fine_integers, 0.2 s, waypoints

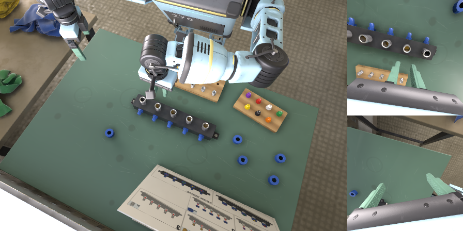R 421 -335 991, 0 0 -100, -93 -37 0, 110. L 499 -10 957, 1 1 -100, -10 -100 -1, 28. Base. Camera 819 156 1628, -34 -13 -93, -32 95 -1
42071,-33458,99132,-25936,17675,15,11000,49944,-998,95737,-31309,1545,-79,2761,0,0,0

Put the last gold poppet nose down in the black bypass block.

42047,-33466,99147,-25936,17676,7,11000,44572,-784,95642,-31309,1538,-17,2761,-4,0,1
